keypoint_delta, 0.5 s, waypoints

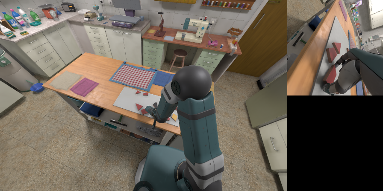R 67 748 391, 26 92 30, -73 -1 68, 37, tips 15 10 125, 15 81 126, 6 43 74. Base. Head 19 53. Camera 772, 0 80 60, 100 0 0

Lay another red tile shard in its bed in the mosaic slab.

R500484500493500507506500494t500506500i500494500m500500495 B500500500
